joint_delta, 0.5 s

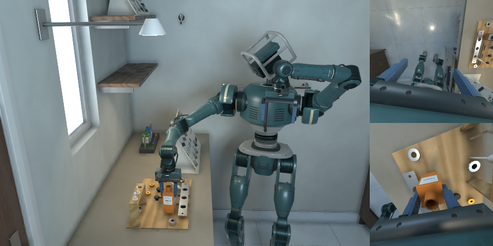R joints 63 43 -60 62 -112 90 3, 565 -371 906, 0 0 -100, 19 -98 0, 49. L joints 134 22 -103 88 -50 97 -116, 412 68 1260, 0 0 -100, 0 -100 0, 110. Torso joints 446. Base. Camera 1693 108 1683, -89 -31 -34, -33 94 -1

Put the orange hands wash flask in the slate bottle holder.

R471696544659575544457491 B500500500
